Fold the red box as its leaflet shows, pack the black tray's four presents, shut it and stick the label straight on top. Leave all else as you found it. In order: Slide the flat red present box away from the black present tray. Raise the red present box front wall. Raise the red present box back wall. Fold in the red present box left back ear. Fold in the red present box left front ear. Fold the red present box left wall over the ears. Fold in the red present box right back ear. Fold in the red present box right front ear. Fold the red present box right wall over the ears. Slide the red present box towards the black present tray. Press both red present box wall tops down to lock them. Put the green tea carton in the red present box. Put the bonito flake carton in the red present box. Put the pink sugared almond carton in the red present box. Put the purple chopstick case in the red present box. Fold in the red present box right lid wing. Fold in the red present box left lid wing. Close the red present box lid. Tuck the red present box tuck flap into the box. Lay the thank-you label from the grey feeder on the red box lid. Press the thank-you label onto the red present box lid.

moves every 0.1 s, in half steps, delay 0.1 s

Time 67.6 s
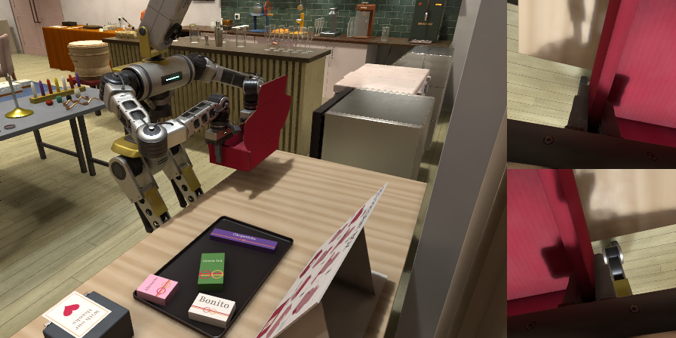C527 R470643555500600499452499412009e426600500 L499642609501600500452501413009e502601679

R502458502e500460500 L496464500e502462492
R502458502e500460500 L496466500e502464492
R502464504e500464500 L496472500e500466494
R504478502e498474502 L498484500e500476494
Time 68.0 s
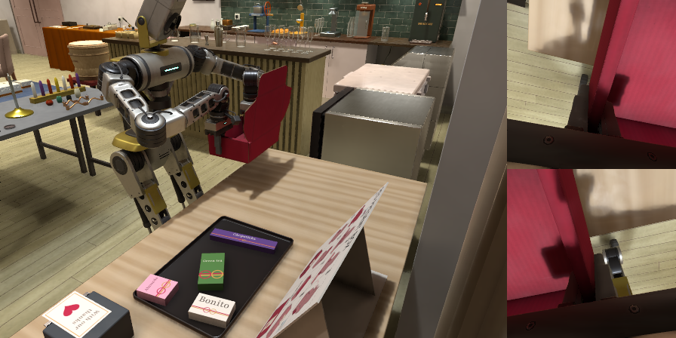C527 R470635555500600499452499413009e426592500 L499634609501600500452501413009e501593680

hold
R502496502
hold
hold
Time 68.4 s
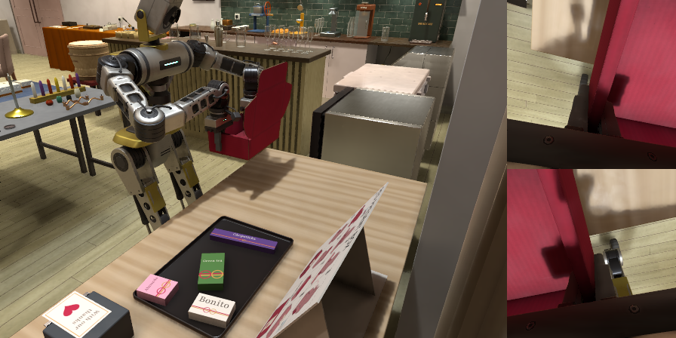C527 R470634555500600499451499413009e425590500 L499633609501600500451501413009e501592680

hold
B500500498
L496502500 B501500492
B502500484
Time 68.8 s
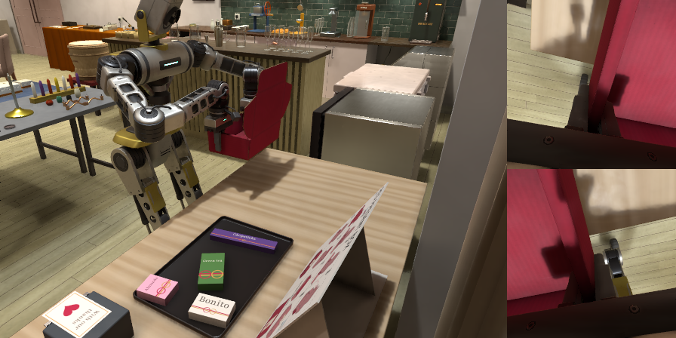C527 R469634554500600499451499413009e424590500 L499633608501600500451501413009e502592679

B502500475
B502500466
B503500458
L496502498 B504500451
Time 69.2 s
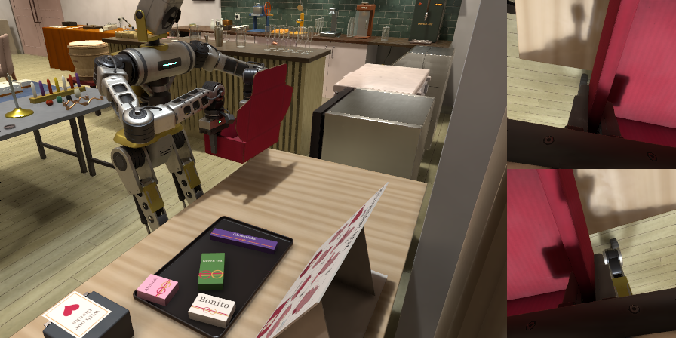C527 R464634546500600499441499419009e415590497 L499633596501600500441501419009e509592668

B504500444
B505500437
R502494502 B505499432
B506499427
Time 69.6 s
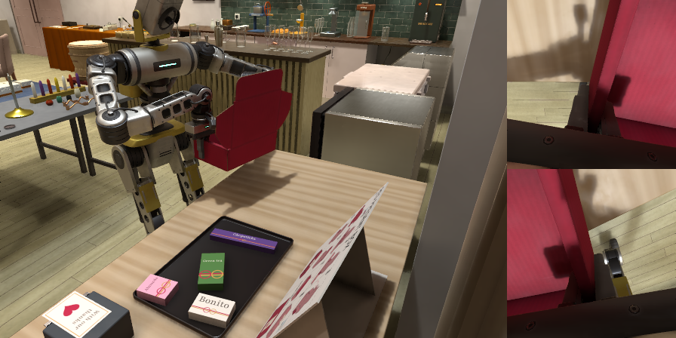C527 R452634533499600499427499432009e395590495 L496633576501600500427501432009e519592646

B506500423
B506500420
B506499418
R502494500500502498500 L496502500 B506499416
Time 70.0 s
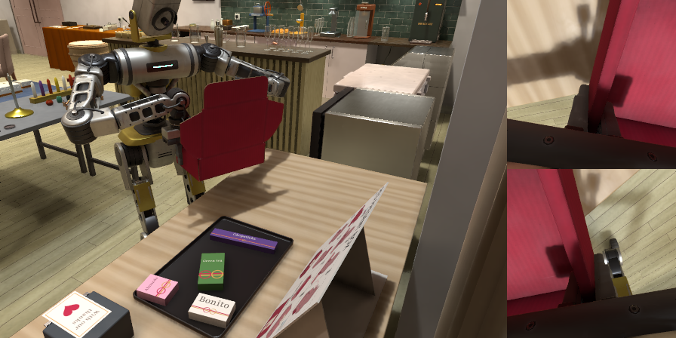C527 R434634521499600499413499451009e370590497 L487633552501600499413501451009e526592615

B506500416
B506500417
B506500418
B506499420
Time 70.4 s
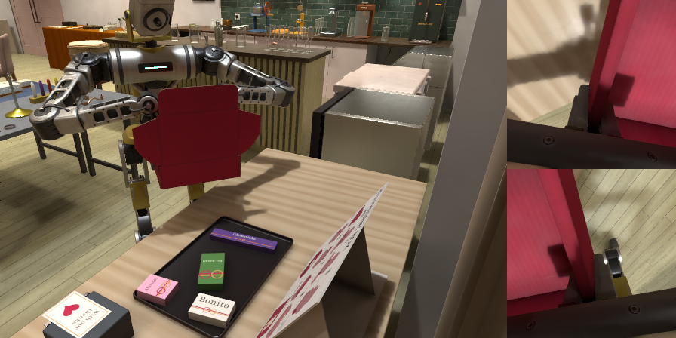C527 R416634515499600500404499471009e346590506 L474633533501600499404501471009e525592582

B506499424
B506500429
R506496500 L500502504 B505500434
B504500439
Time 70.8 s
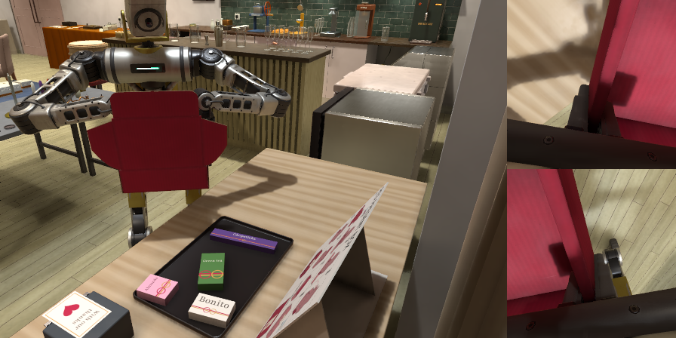C527 R397634512499600500400499493009e326590519 L458633517501600499400501492009e518592554

B504500445
B504500452
B503500460
L500502504 B502500469
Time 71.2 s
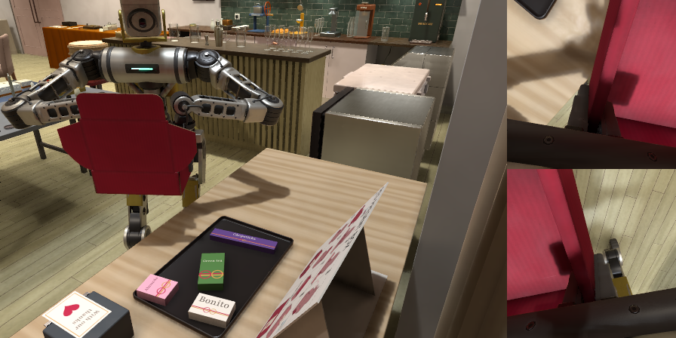C527 R383634513499600500400499508009e315590530 L444633508501600499400501508009e510592537

R506494500 B502500477
B501500486
hold
L500502504 B501500503
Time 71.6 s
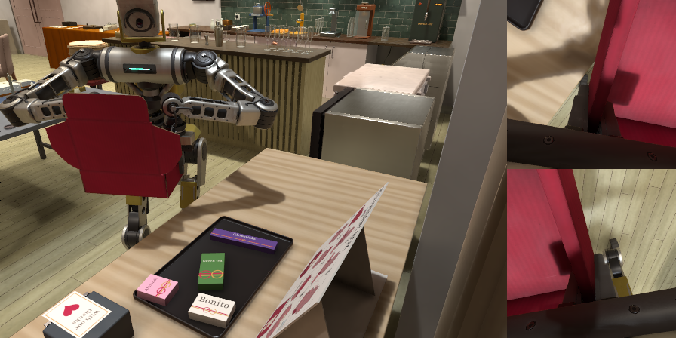C527 R380634513499600500401499512009e312590533 L441633507501600499401501512009e507592531

B502500511
B504500519
B505500528
L500502504 B506500536
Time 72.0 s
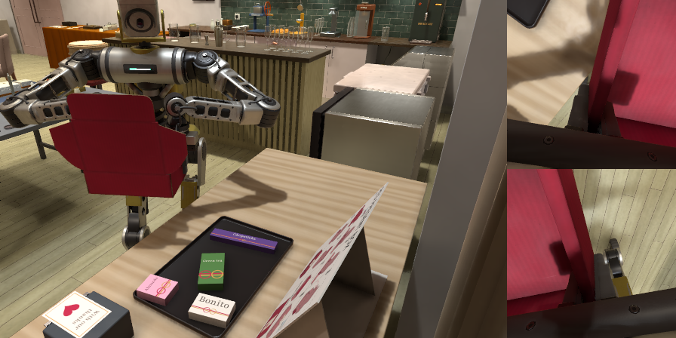C527 R384634511499600500400499507009e316590527 L446633507501600499400501506009e511592535

R506496498 B507500543
R506494498500500498500 B508500549
B510500556
B511501562
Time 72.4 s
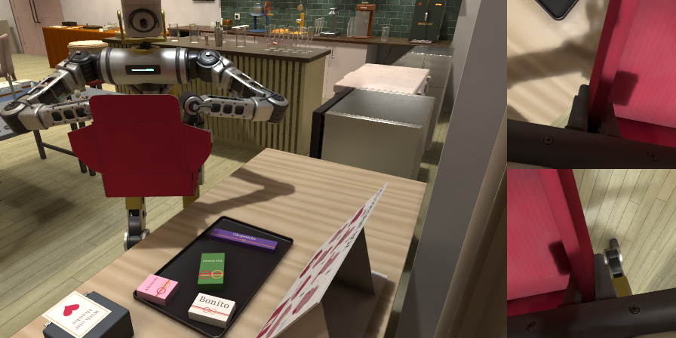C527 R397634505499600500400499492009e327590512 L458633511501600499400501492009e519592548

L500502504 B512501567
B512501572
B512501576
R504496500 B513501579
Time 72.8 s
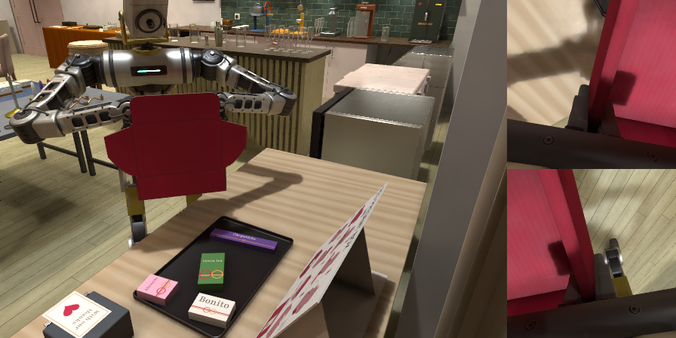C527 R420634500499600500405499468009e347590492 L478633521501600499405501468009e527592568

L498502502502500496500 B514501582
B514501584
B514501585
B515501585
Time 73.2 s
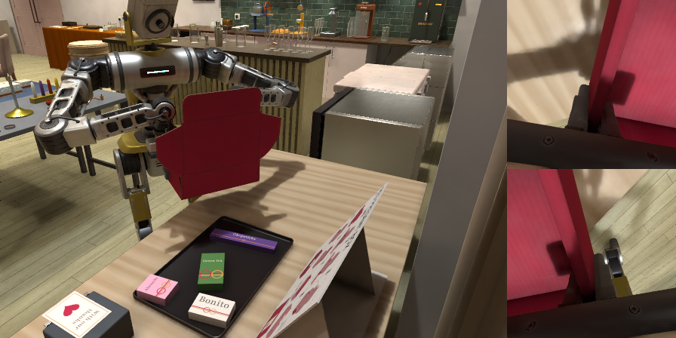C527 R441634501499600500414499448009e376590476 L494633533501600500414501448009e531592593

B515501584
B514501582
B513501580
L496502502 B513501577
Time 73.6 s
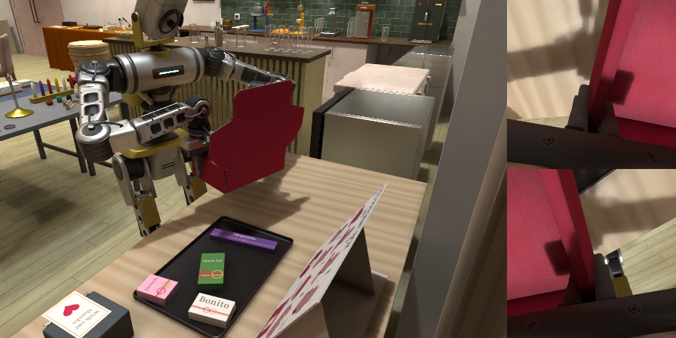C527 R467634508499600500432499427009e407590466 L509633553501600500432501427009e529592618

B513501574
B512501569
B511501564
B509500558
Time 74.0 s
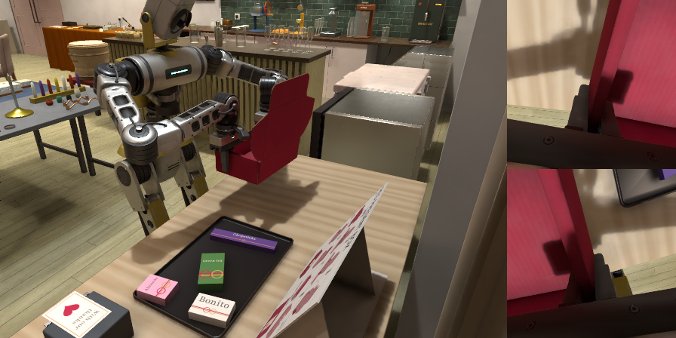C527 R484634517499600499448499415009e435590464 L516633570501600500448501415009e522592639

B508500552
B508500545
R502494502 B507501538
L498502498 B505500530
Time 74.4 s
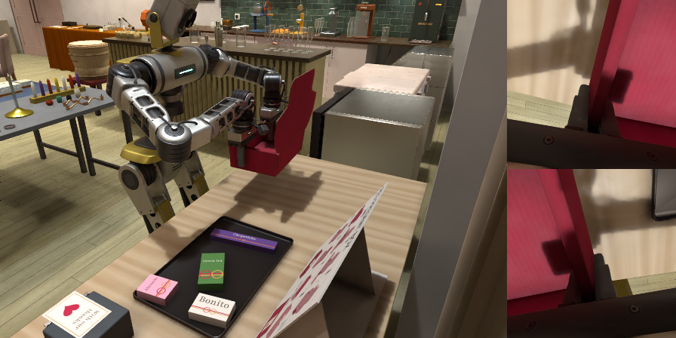C527 R493634524499600499458499409009e453590466 L518633581501600500458501409009e516592651

L496502498 B504500522
B502500514
R502496500 B501500507
hold
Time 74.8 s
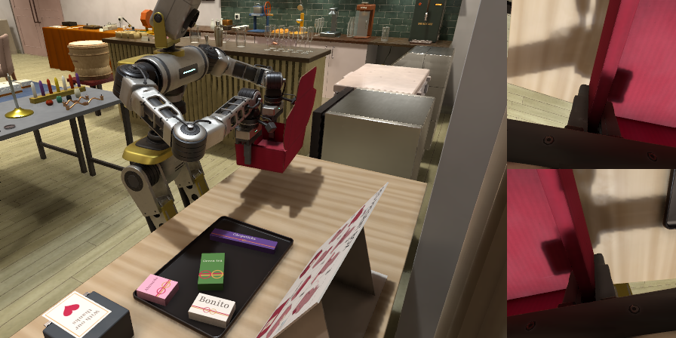C527 R496634527499600499462499407009e459590468 L519633585501600500463501407009e513592655

L496502498
hold
hold
R516506482 L511514478
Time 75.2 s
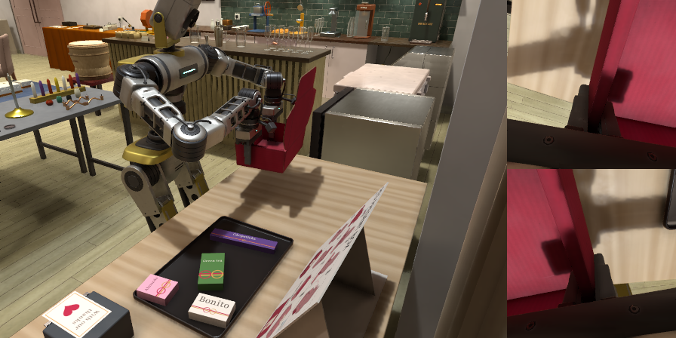C527 R497634527500600499462499407009e459590467 L519633584501600500462501407009e513592655

R529518455 L525526451
R540530435 L534536431
R544536429 L538542425
R542546433 L538554427
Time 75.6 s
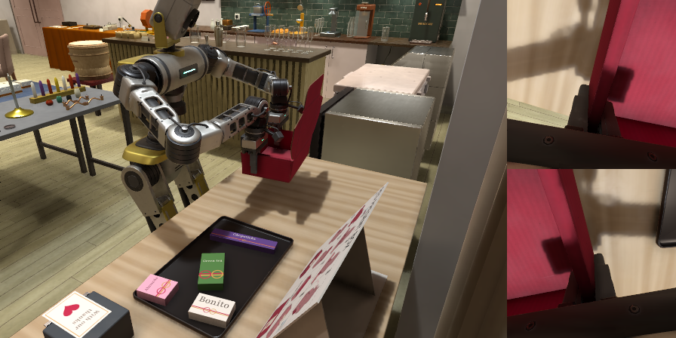C527 R504642513499600500462499407009e454591464 L527641570501600501462501407009e517596642

R538560439 L534568435
R531574455 L525582451502500498500
R523582469 L515590466
R514572484 L507580480
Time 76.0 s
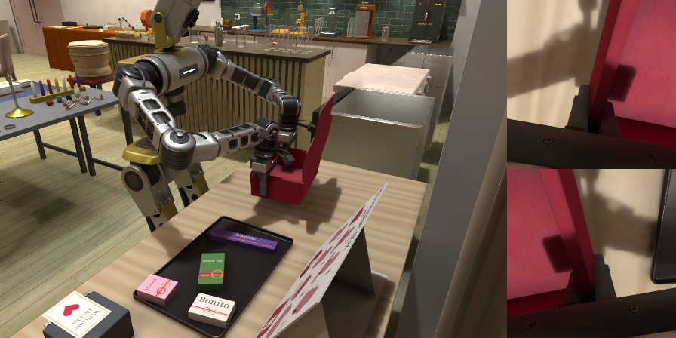C527 R510656504499600500462499407009e451596464 L532655562500600501462501407009e516602632

R508552494 L502560490
R504526500500502498500 L498534496
hold
hold
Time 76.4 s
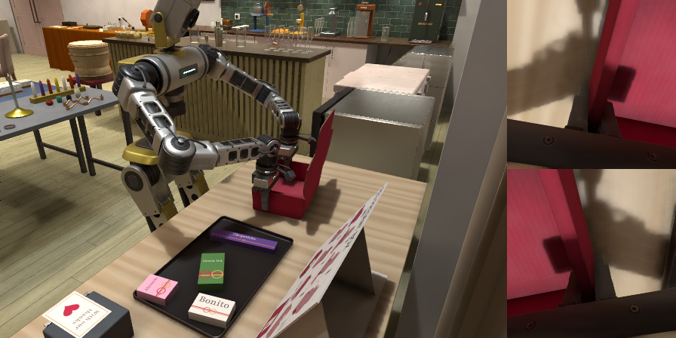C527 R510664503500600499462499407009e450599465 L533662560501600500462501407009e515605630

hold
R500498504506502510508 L494510500508500512508
R496498506513502520500 L490514502513500524500
R492500508515502530500e526494517 L486520504515500534500
R494498506515502532508 L488512504515500534508
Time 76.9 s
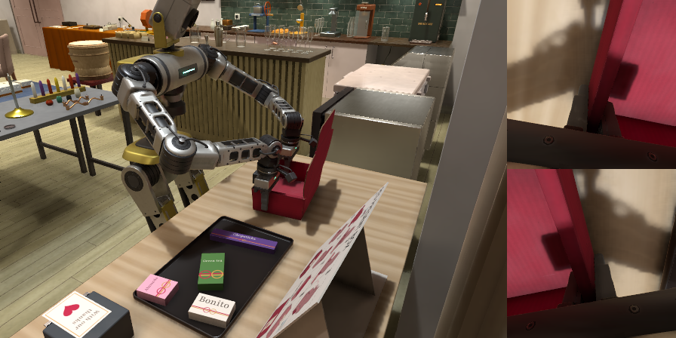C527 R509664504491600504462500408010e453598467 L532663561492600505462501408009e515605626

R492500506515502532500 L486508504515500532500
R492502506513502530500 L488508502515500530500
R496510504509500520500 L490514500511500522500
R500518504 L494520500504500510500
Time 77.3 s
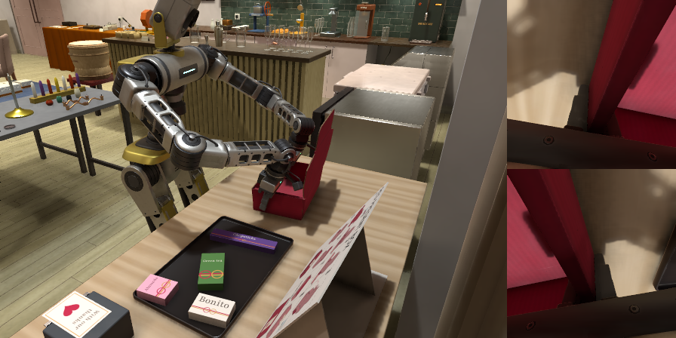C527 R508664504470595512461499408010e459598472 L530664562471595514462501408010e516604618

R500524502 L494528500
R500528504 L494534500
R498532504 L492536500
R498532504 L492538502
